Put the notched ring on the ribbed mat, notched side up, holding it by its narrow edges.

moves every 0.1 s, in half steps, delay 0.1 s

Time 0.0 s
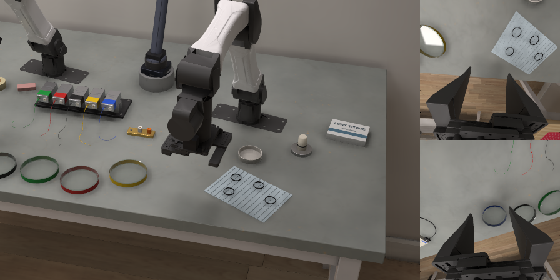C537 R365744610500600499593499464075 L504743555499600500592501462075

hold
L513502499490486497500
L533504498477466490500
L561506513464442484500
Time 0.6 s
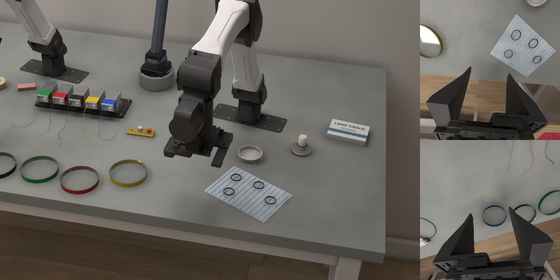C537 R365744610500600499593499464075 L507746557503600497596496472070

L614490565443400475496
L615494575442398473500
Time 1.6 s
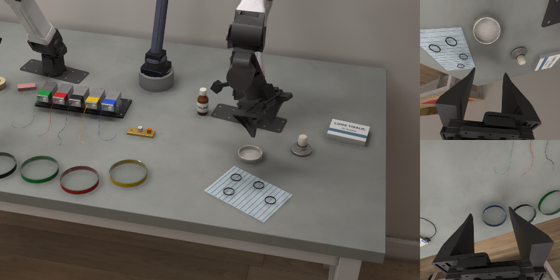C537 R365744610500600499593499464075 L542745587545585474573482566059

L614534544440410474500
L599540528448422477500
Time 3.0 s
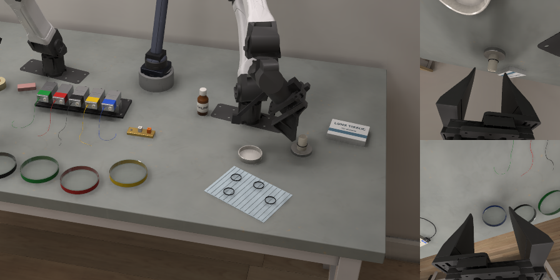C537 R365744610500600499593499464075 L563755598569570483522502597059

L525530492504504499500
L531538492506504498493
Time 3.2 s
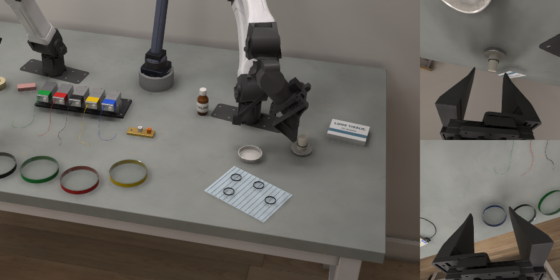C537 R365744610500600499593499464075 L564755598570569483521502598059

L529542493
L524542495504506499490
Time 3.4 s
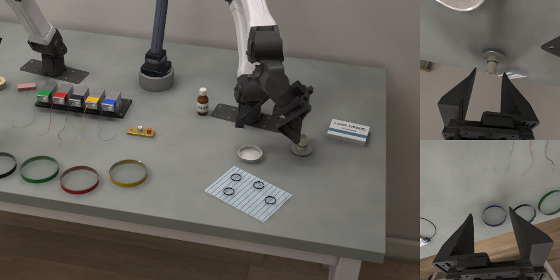C537 R365744610500600499593499464075 L567758599571569485521500598052

L517538495
L509532496499504498492
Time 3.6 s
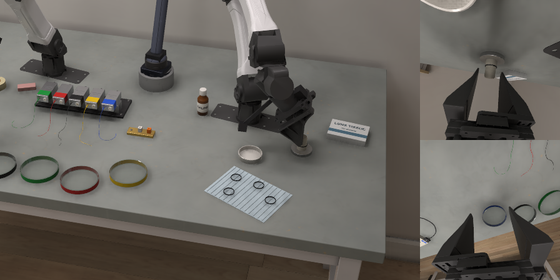C537 R365744610500600499593499464075 L568760599571569486521499598045

L505526496
L501520497500502500495
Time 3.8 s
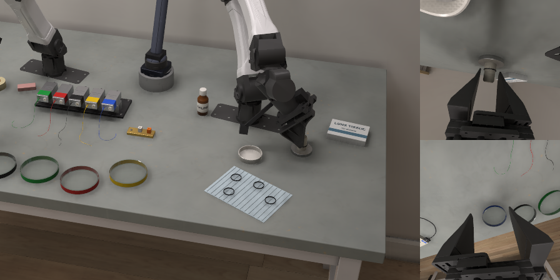C537 R365744610500600499593499464075 L569762599571569486522498598037

L499516498
hold
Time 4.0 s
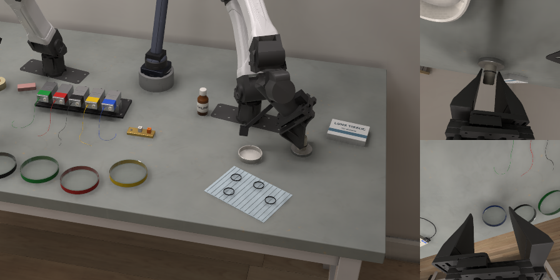C537 R365744610500600499593499464075 L569763599571569485522499598032

L498512501
hold
hold
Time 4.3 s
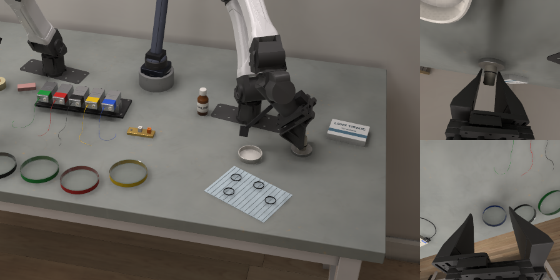C537 R365744610500600499593499464075 L569763599571569485522499598032

L499510503501502502497
L499508503501502502496
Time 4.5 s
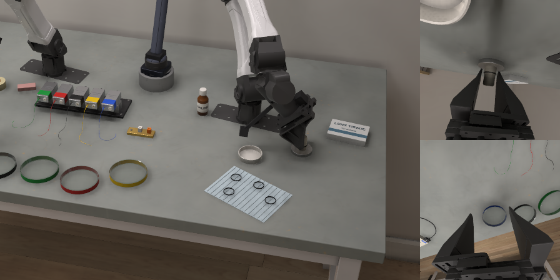C537 R365744610500600499593499464075 L569763599571569485522498598032

L498508501501502502497
L498508501
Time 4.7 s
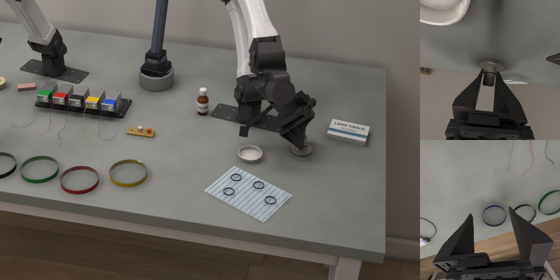C537 R365744610500600499593499464075 L569764599571569485522498598028

L498508501500502500497
hold
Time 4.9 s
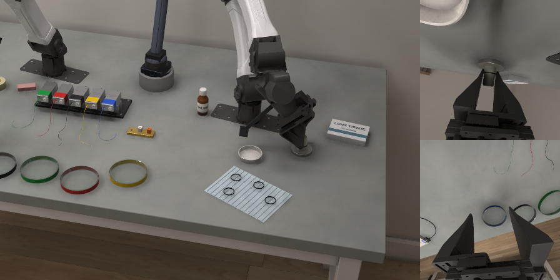C537 R365744610500600499593499464075 L569764599571569485522498598026

L498500501
L498488501501500502500
L499476503
L498468505
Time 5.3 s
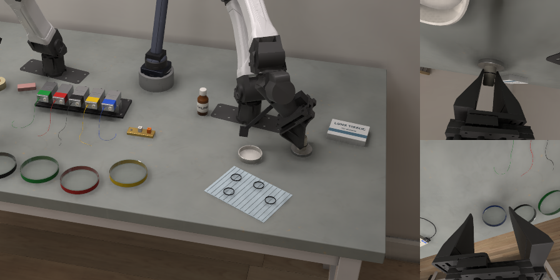C537 R365744610500600499593499464075 L569763599571569485522498598025

L496458506501500504500
L498450505
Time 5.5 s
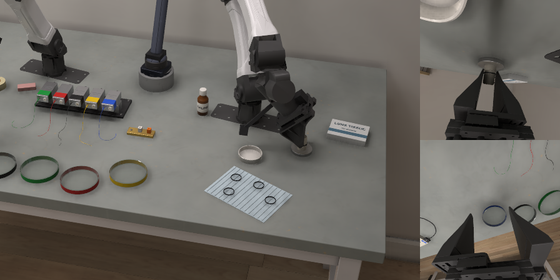C537 R365744610500600499593499464075 L569762599571569485522498598025

L497450503
L497452503501502502500
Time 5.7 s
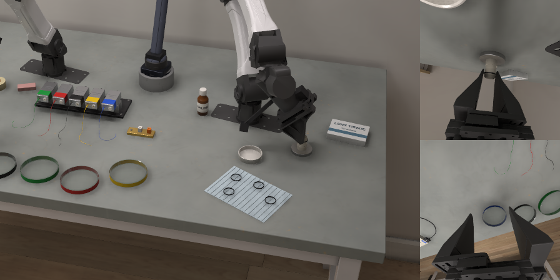C537 R365744610500600499593499464075 L569758599571569485522499598025

L497456499501502502500
L499462496498502501500
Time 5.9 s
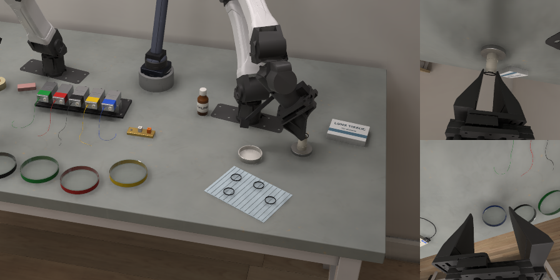C537 R365744610500600499593499464075 L569756599571569485522499598025

L499470496
hold
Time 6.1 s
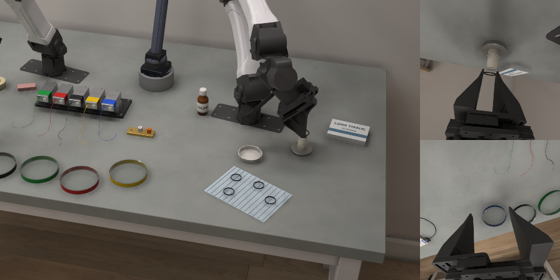C537 R365744610500600499593499464075 L569754599571569485522499598025

L499484498
hold
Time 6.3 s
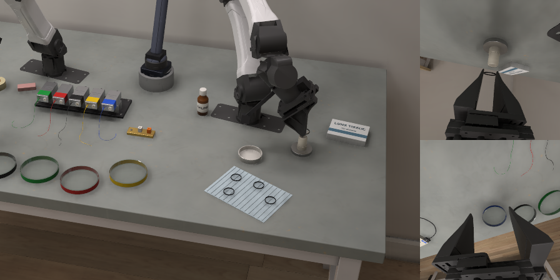C537 R365744610500600499593499464075 L569753598571569484522500598025

hold
L482486464496518501500
L464484430492534501500
